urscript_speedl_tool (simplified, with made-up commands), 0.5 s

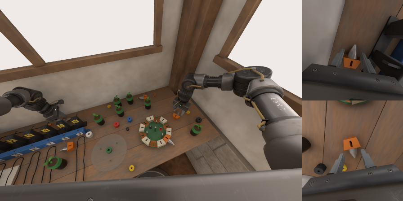R 208 639 424, 0 100 0, -79 -1 61, 50. L -638 657 373, 12 99 7, 50 0 -86, 50. Base. Head -3 50. Camera 1520, 0 77 64, 100 0 0

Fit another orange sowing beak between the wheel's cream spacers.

right: speedl(in_tool([0.000, 0.000, 0.000, 0.00, 0.00, 0.00]), a=5)
right: rq_move(138)
left: speedl(in_tool([-0.002, 0.000, 0.020, 0.00, 0.00, 0.00]), a=5)
left: rq_move(139)
set_base([0.000, 0.000, 0.000])
set_head([0.00, 0.00])
